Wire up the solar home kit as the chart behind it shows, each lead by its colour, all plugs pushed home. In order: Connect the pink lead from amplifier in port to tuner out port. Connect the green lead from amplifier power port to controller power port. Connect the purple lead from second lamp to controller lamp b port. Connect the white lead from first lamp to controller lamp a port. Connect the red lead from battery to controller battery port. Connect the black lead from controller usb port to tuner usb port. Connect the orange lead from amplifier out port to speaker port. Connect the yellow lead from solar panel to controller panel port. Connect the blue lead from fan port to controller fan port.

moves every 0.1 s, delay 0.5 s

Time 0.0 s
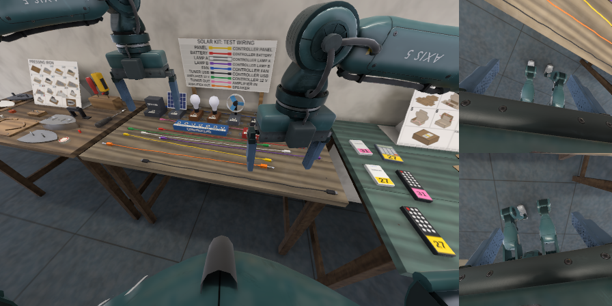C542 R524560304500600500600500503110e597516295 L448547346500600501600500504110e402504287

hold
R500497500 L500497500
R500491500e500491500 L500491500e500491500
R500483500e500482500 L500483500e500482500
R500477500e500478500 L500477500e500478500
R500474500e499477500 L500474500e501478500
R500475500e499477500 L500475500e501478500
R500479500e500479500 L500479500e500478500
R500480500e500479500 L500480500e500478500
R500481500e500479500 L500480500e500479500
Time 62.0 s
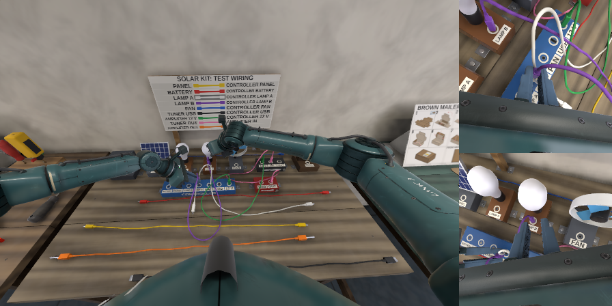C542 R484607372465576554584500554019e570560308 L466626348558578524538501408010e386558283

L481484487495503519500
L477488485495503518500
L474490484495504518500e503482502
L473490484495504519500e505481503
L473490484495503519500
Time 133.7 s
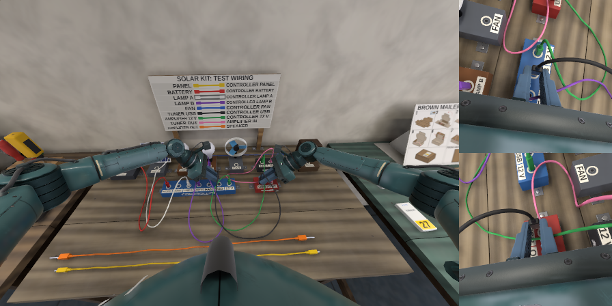C542 R532630350429571497495500600015e603565290 L485625349564577503505500400015e401564293

R500498507
R502495502
R504493495
R505493489
R505494488
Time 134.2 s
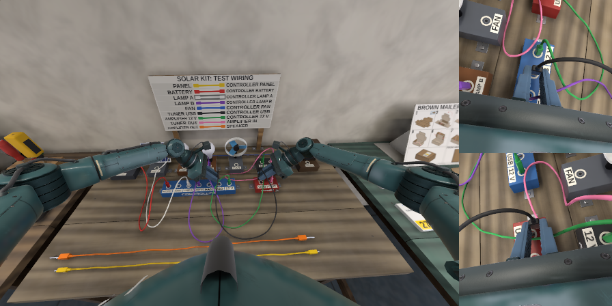C542 R531630356429570496495500600015e599566293 L485625349564577503505500400015e401564293

R504496490
hold
R501500498
hold
R500500500
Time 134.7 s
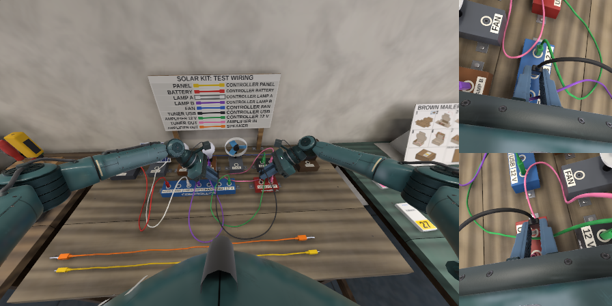C542 R533627354429571497495500600015e601565292 L485625349564577503505500400015e401564293

L501501500
R500504500 L502504499
R501507500 L503508499
R501508500 L502510499
R500507501 L500509500
R500507501e497500502 L500507500
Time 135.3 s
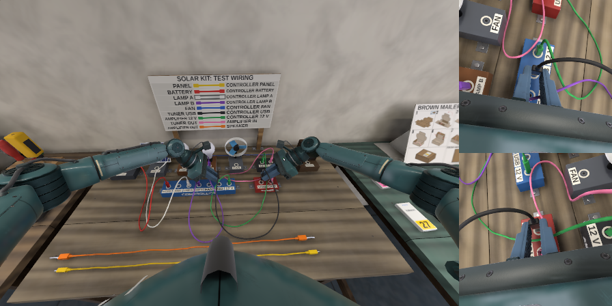C542 R534626352429571497495500600015e603564290 L485626349564577503505500400015e401564293

R500506500 L500507500
R500507500 L501508499
R500508500 L501508500
R499508500 L501508500
hold
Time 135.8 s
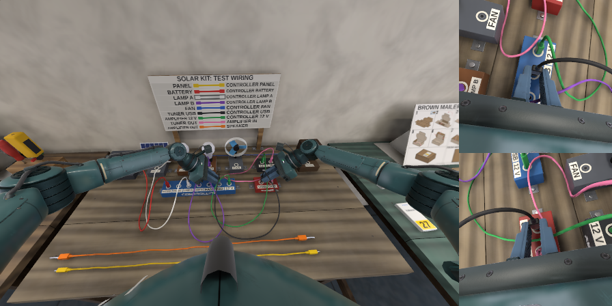C542 R534630352429571497495500600015e603566290 L486630349564577503505500400015e403566293

hold
R500509500 L501509500
R500511500 L500512500
R500514500 L500514500
R500515500 L500515500
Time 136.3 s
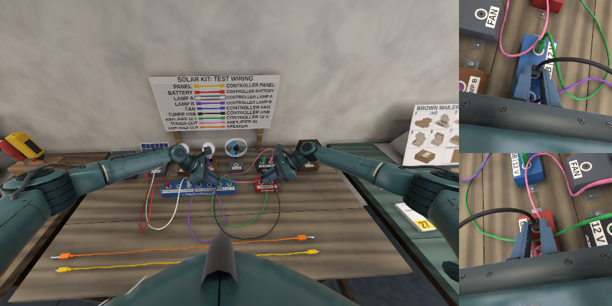C542 R534631353429570497495500600015e602567291 L486631349564576504505500400015e403567294

R500512500
hold
R500507500 L500508500
R500504500 L500504500
R500502500 L500502500e500495502
R500500500 L500500500e500495502
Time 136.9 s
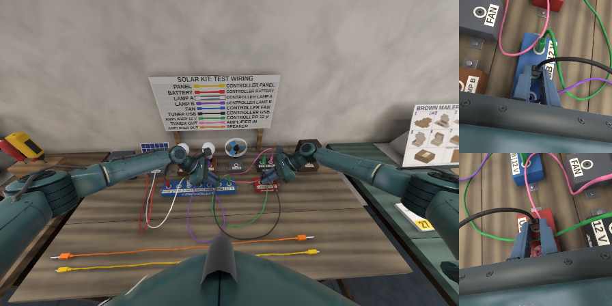C542 R534632353428570497495499600015e601568291 L486632350565576504505500400015e404569293

Le500497501
hold
hold
R500500500500500500510 L500500500500500500510
R500500500500500500509 L500500500500500500509
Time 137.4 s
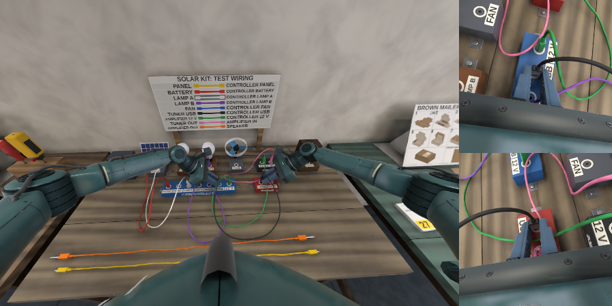C542 R534632352429570497495500600015e602567290 L486632349565576503505500400015e403568293

hold
hold
R502498500 L499497500
R504493500 L496492500
R508486501 L491484499
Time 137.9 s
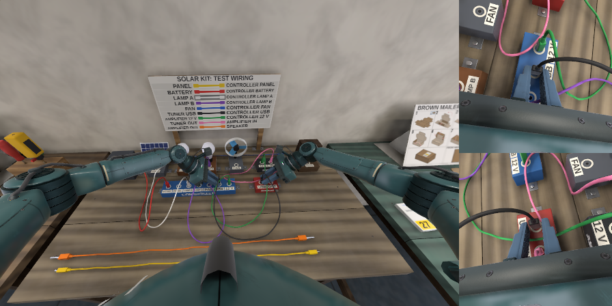C542 R534632352429571497495500600025e602567290 L486632349564577503505500400020e403567293

R513480501 L486476499
R513476500500500499500 L482471496500501502500
R511475498500500496500e511481497 L476469493500501505500
R506475494500500492500 L469470488499500509500
R501475491501500489500 L464471485499500512500e477469489
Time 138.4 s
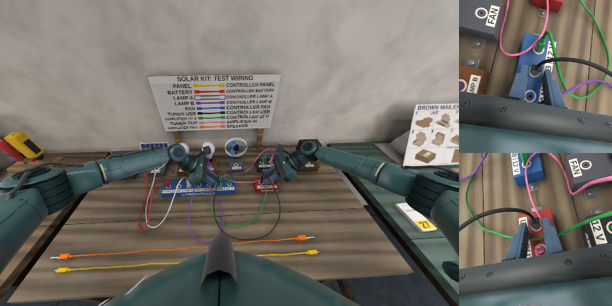C542 R535630352429571497495500600024e602566290 L485630349564577503505500400024e402566293

R497476488501500486500 L461474482499500513500e478470487
R495476487501499485500 L459479480498500514500e479475484
R494479485501499484500 L457484480498500514500e480479482
R492483482500500484500e499488503 L455488479499500514500e480482480
R491486480500500485500e496483506 L454492478499500514500e481486478
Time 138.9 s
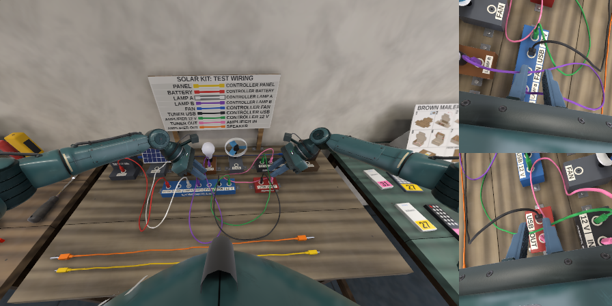C542 R541617350435576497496500600024e608558288 L472614345556583503505500400024e392556289

R490488478501500485500 L453492478498500514500e482489478
R490490477501500484500 L454493479498501514500e485490477
R490491477500500485500 L455493479499501514500e486490477
R491492481500499487500 L461494482499500512500
R493493486500499491500 L472495487499500509500
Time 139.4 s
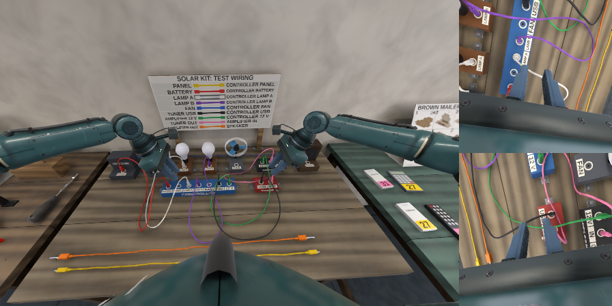C542 R537605342459591498495500600024e610547288 L449604334534594503506501400024e380543280

R496496492500500495500 L483497492499500506500
R499499496500500498500 L493499497
R500500499500500499500
hold
hold
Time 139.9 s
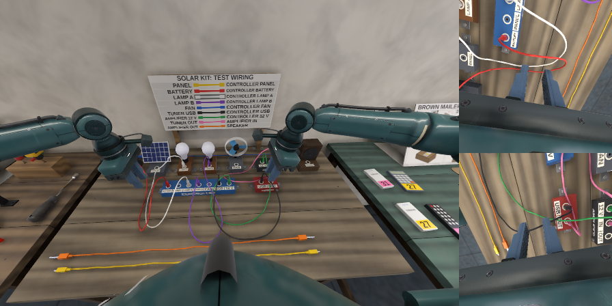C542 R532600331484599499495500600024e605538294 L426599324511599501506500400024e372537267

B500498500
B500494500
B500487500
B500481500
B500475500
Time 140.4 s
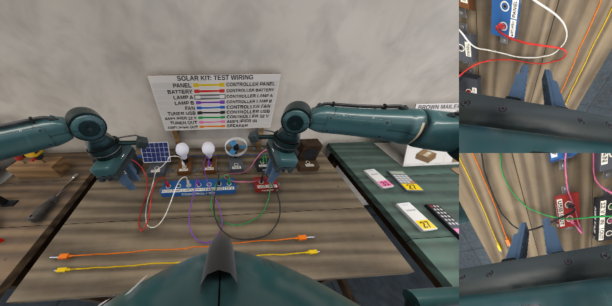C542 R531599329488599500495500600024e603536295 L423599322507600500505500400024e370537265

B500471500
B500468501
B500466501
B500465500
B500466500
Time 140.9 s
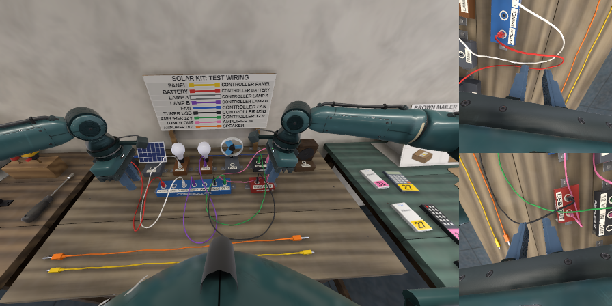C542 R531599329488599499495500600024e602536295 L423599322507600500505500400024e369537265

B500469500
B500473500
B500477500
B500483500
B500489500
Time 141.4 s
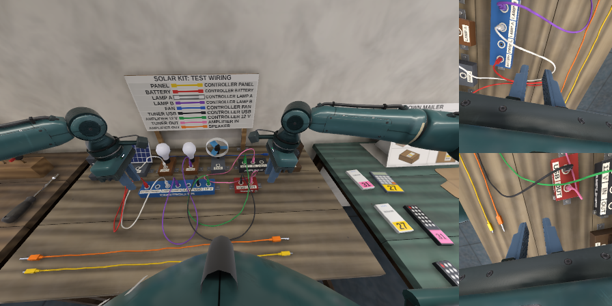C542 R531599329488599499495500600024e601536295 L423599322507600500505500400024e369537265

hold
hold
hold
hold
hold
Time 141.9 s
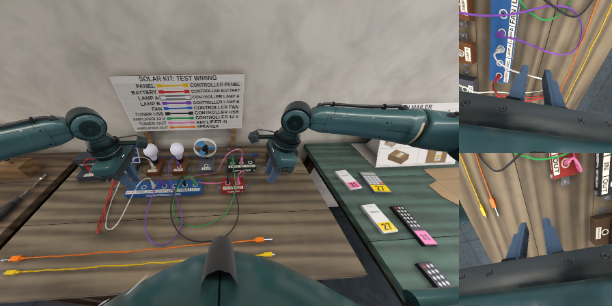C542 R531599329488599499495500600024e602536295 L423599322507600500505500400024e370537265

R498503497500500497504 L493503496500500503500
R495506492501500494500 L483507492500500506500
R492511487501500490500 L471511486499500509500
R490514483501500486500 L463514481499500513500
R487515480501500484500 L458515478499500515500
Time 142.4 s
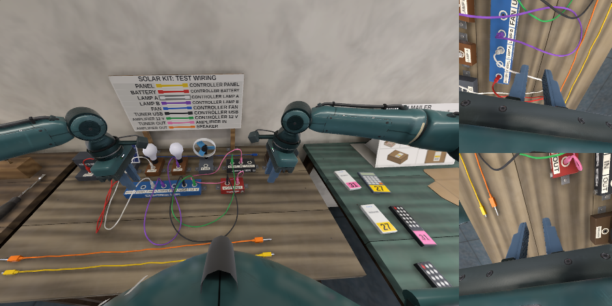C542 R531599329488599499495500600024e603536295 L423599322507600500505500400024e370537265

R486513478501500484500 L456513478499500515500
R486512477501500484500 L455511477499500515500
R486511478501500484500 L456510478499500515500
R486511478501500484500 L456510477499500516500
R486510477501500484500 L455510477499500516500
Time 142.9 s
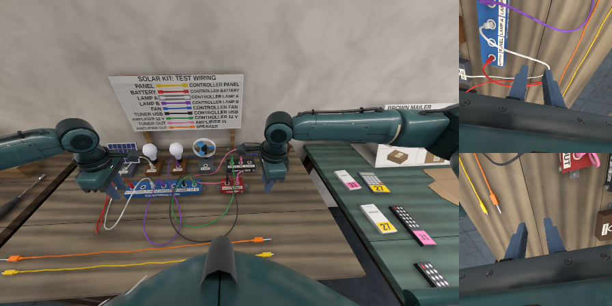C542 R527604323505600501495500600028e596536300 L410604316491600500505500400024e368538259

R486510476500500484500e450506509 L455510477499500515500
R486511477500500485500e452508506 L456510478499500515500
R486513479501499485500e450507502 L457511478499500515500
R487515480501499484500e447504499 L458512479499500515500
R489518482501500484500e449509494 L459517479499500515500e500503491
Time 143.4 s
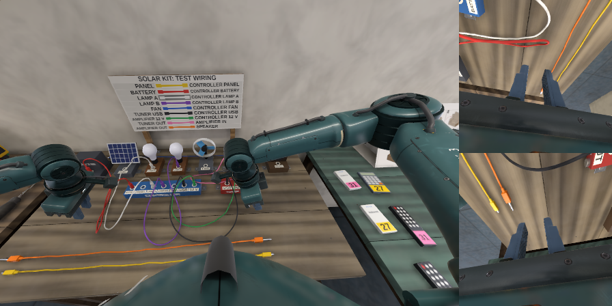C542 R520611311535594502495499600028e574537310 L385610304464593498506500400024e364541246

R490521484501500485500 L460521480499500516500e500502494
R492523487501500486500 L465525482499500514500
R493521489500500488500 L471525485499500512500
R495517493500500492500 L481521490500500508500
R497513497 L491514495500500504500
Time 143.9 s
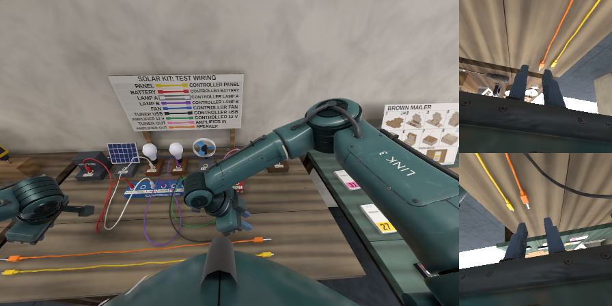C542 R512618300561579504494500600028e547540312 L362617292439579497506500400024e362543234

R499507499 L497507498
R500502499500500500500
hold
hold
R508503502 L492503500
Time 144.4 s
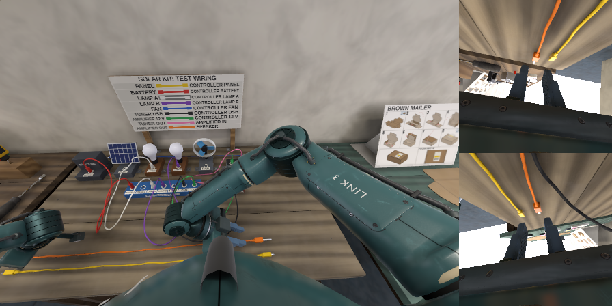C542 R509628294576564504495500600028e528552307 L347629284424565496506500400024e362545234

R518507503 L483506499500499500500
R525510505 L475509498500498500500
R528511505 L471511498
R524512504e514501504 L475512498500499500500
R518513502 L482512498
R510512501 L489512499
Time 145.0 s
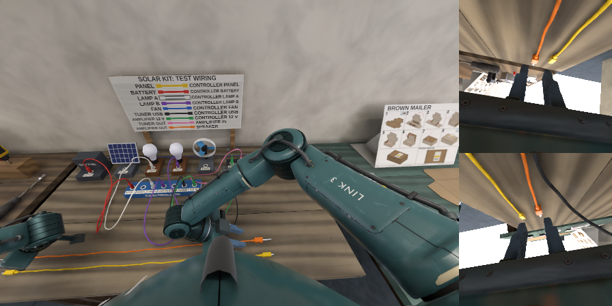C542 R510630294576564504494500600028e528553307 L345630284424564496506500400024e362545235

R505512501 L495512500
R502511501 L498511500
R501509500 L499509500
R500505499
hold
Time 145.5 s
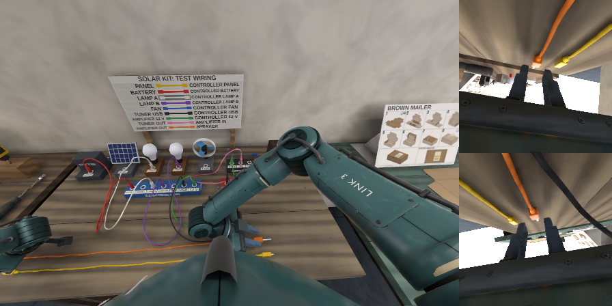C542 R522636296576564504494500600028e536554309 L332636283424564493508500400024e362546236

hold
R500502500
R500502500499500501472 L500502500500500499476
hold
hold
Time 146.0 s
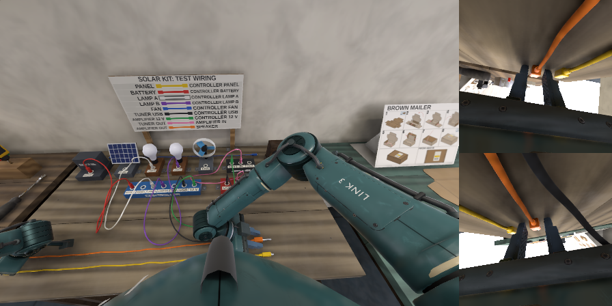C542 R524641297577564504494500600028e536557309 L330640283423564494509500400023e363547240

hold
hold
R501502498499501500500
R501501498 L499501499
R501496497 L499496498
R501490494 L499490494
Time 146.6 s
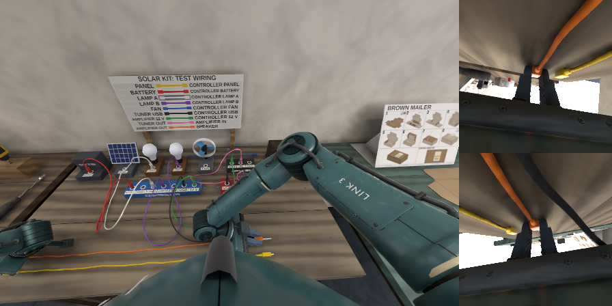C542 R524640297576564505494500600013e536557309 L330640283423564493509500400013e363547239

R502482487 L500482487
R503477478 L500477478
R503476469e497489501 L501476469
R502476467 L502476466
R502471477501501500500 L506471477501499500500
R501467493502502501500 L512467494501498499500
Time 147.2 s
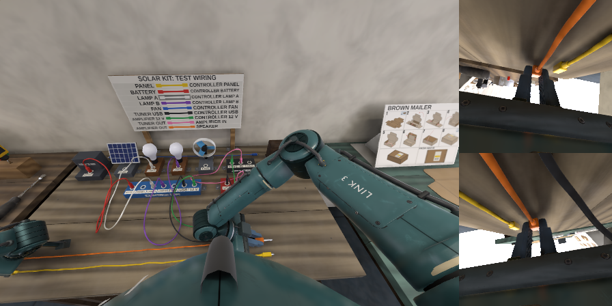C542 R524637295576565503495500600013e537556309 L330637281424565494508500400013e363546236

R503472506503504503500e511469505 L523471510503497496500
R506480514505506505500e513465503 L533479520505496494500
R508486518506507507500e521468503 L540484524506494493500
R509489519506507508500 L543487526506494492500
R509490520507507508500 L545488527506494492500
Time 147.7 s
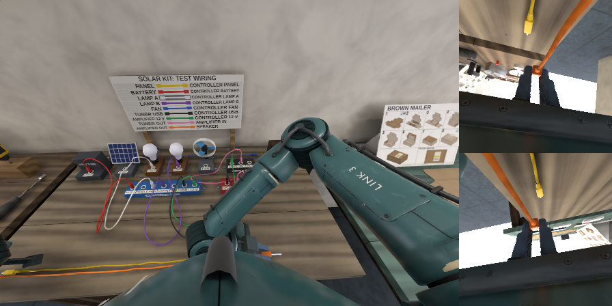C542 R525623281576565504496499600013e537549310 L333623268424565494509501400013e363540216

R509490520507507507500 L544488526506494492500
R509490519507508507500 L544489526507494491500
R509490519507508508500 L545489526507494491500
R508490519507507508500 L544488526506494492500
R508490520507507508500 L544488526507494492500
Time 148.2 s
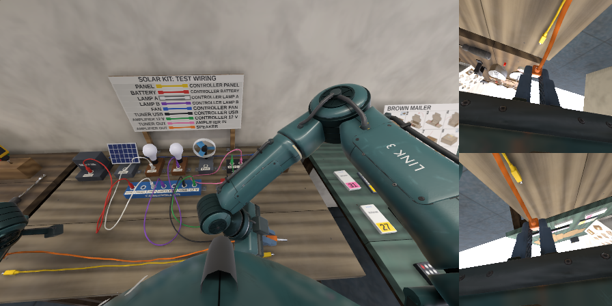C542 R528614289568573503508489599013e547534312 L352613279433574494519509402013e363541217

R509490520507508508500e531493493 L544489526507494491500
R509489519507508507500e531494492 L544489526507494491500
R509490519507507507500 L544490527506494491500e507497538
R509490520508507508500 L544491527506494491500
R509491520507507508500 L544494527507494492500
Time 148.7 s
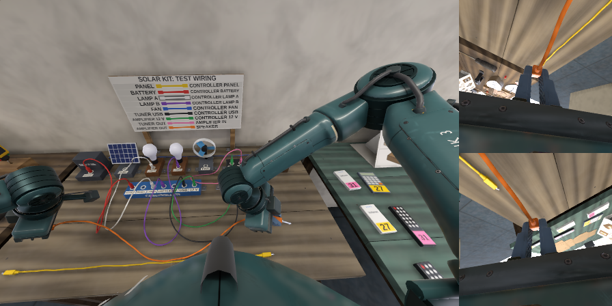C542 R533608299557582504524479595013e563526310 L376606293446584497531517407013e362542234

R508492518507507507500 L543498525507495492500
R505495512504505504500 L527500516504497495500
L509500505
hold
hold
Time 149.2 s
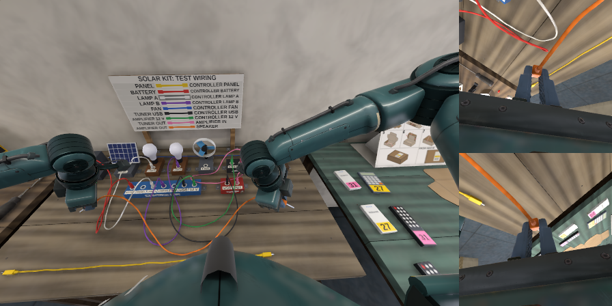C542 R538602310545589509541471587013e579521306 L400600307460592503545522414013e366541254

hold
hold
L499501501
hold
L499500500
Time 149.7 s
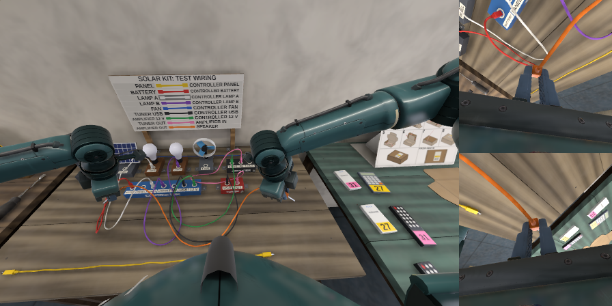C542 R540601314541590511547469583013e585520303 L410600312466594506550523416013e370542263

hold
hold
hold
R504499509503503504500 L519500512503497496500
R508499518506506507500 L538501523506495493500
R511500522507508508500 L548501528507494492500
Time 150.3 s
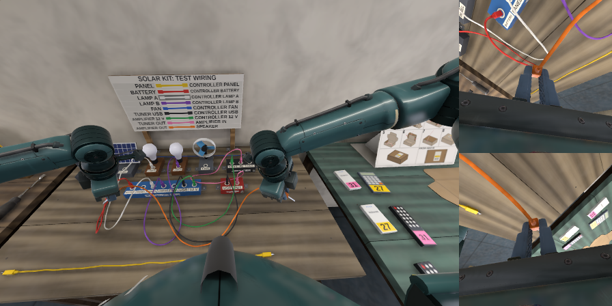C542 R540601314541590510547469583013e584520303 L409600312466594506550523416013e369542263

R510500522507508508500 L547500528507494492500e522501533
R509500522508507508500 L546500527507494491500e522499530
R510500522508507508500 L546500527507494491500
R510501522507508508500 L546500527507495491500
R509500522507508508500e514502491 L546500527507495491500
R509500522507507508500 L545501527508494491500
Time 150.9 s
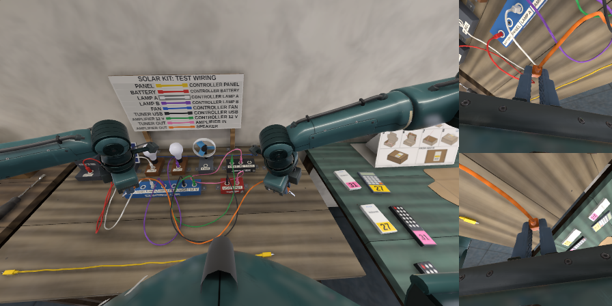C542 R542601320535593514555468577013e591521300 L422600320472596510557525421013e375543273

R509500522507507508500 L545501527508494492500
R510501522507507508500 L546501527507494492500
R510500522508508508500 L546500528507494492500
R509500522507508508500 L546500528507494491500
R509501522507507508500 L545500527507495491500
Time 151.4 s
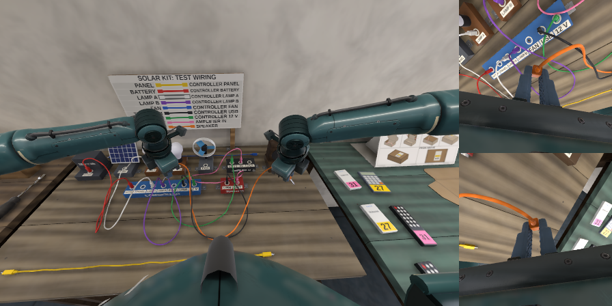C542 R548600332524595523570467563013e600523295 L448600335486597520569524431013e389544288

R509500522507507508500 L546500527508495491500e534504514
R509500522507508508500 L546500527508494492500e535503512
R509500522508508508500 L546499528508494492500e539506511
R509501522508507508500 L545500528507495492500e538506508
R509500522507507508500 L545500528507495491500e538504506
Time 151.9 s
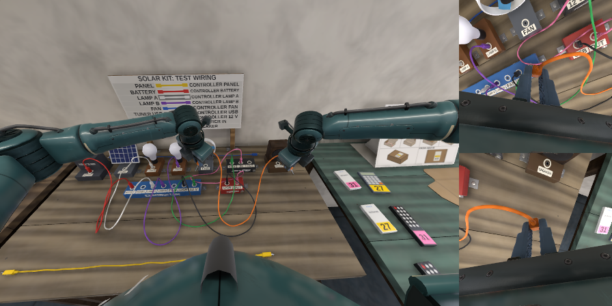C542 R553601344514594532583471548013e607526290 L472601349498595531579520443013e406548299

R509500522507507508500 L545500527508494491500
R510500522507508508500 L544501527508494492500
R510500521507508508500 L542503525507494492500
R509500522507507508500e501502499 L532512520507494492500
R509500522507507508500e500502500 L521523514507495492500
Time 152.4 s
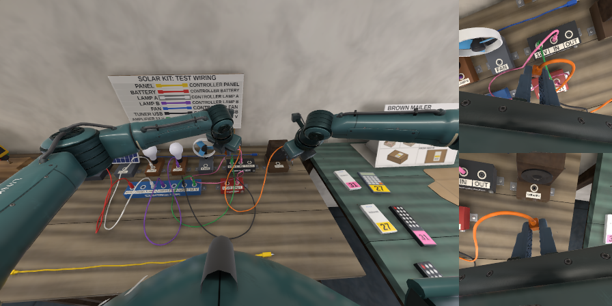C542 R558601356505590544592479532013e611530287 L498601364508590543588514454013e426551306

R508500522507507507500e501507500 L509531507506496493500
R508500521507507507500e501508500 L502533503505497495500
R507500516506506506500 L499527501
R504500511504504504500 L499519500
R502499506502502502500 L500508499
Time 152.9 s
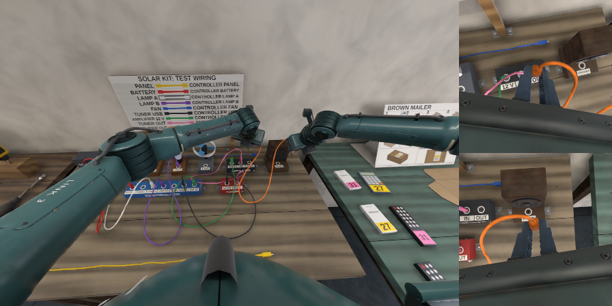C542 R564601368499584555598490517013e612533286 L520603377516582555594505466013e448555306

R501500501
hold
hold
hold
hold
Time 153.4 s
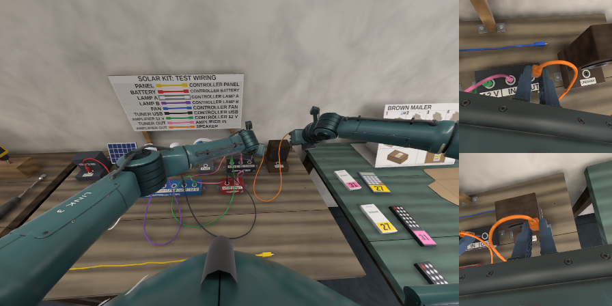C542 R568601377497577564600500505013e612536286 L523618379519576561595500470013e451564303

L499505502
L498510502
L498511501
L499509501
L500508500
L500507499
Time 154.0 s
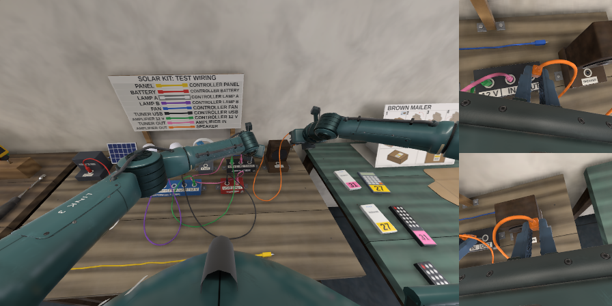C542 R568601378497577564600500505013e612536286 L523618379519577561595500470013e451564303

L500507500
L500506501
hold
hold
hold
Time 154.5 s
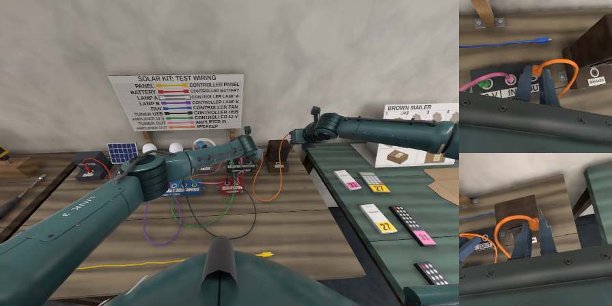C542 R568601378497577564600500505013e612536286 L522623380519577561595500470013e452566302

L499505500
L500509500
L500511500
L500512501
L500512501
L499515501
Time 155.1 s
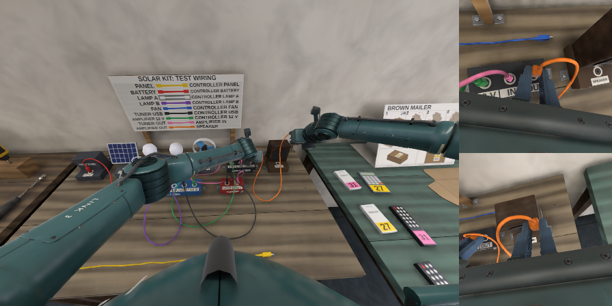C542 R568601378497577564600500505013e612536286 L522625380519577561595500470013e453567302

L499518501
L499516501
hold
hold
L499508500
